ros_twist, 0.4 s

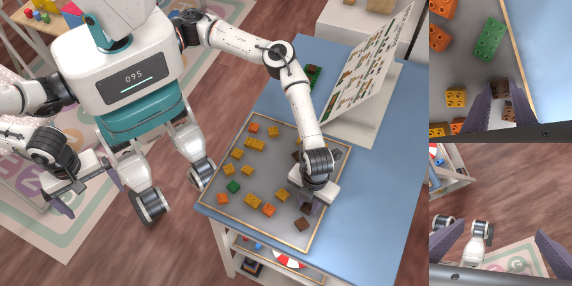R 370 -241 990, 0 0 -100, 0 -100 0, 128. L 617 268 791, 0 0 -100, 93 36 0, 30. Camera 932 -99 1829, -53 20 -82, 50 86 -11

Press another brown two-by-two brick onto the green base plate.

right_twist: {linear: {x: 0.000, y: 0.000, z: 0.000}, angular: {x: 0.00, y: 0.00, z: 0.00}}
right_gripper: {position: 0.128}
left_twist: {linear: {x: -0.112, y: 0.078, z: 0.085}, angular: {x: 0.00, y: -0.01, z: 0.06}}
left_gripper: {position: 0.000}
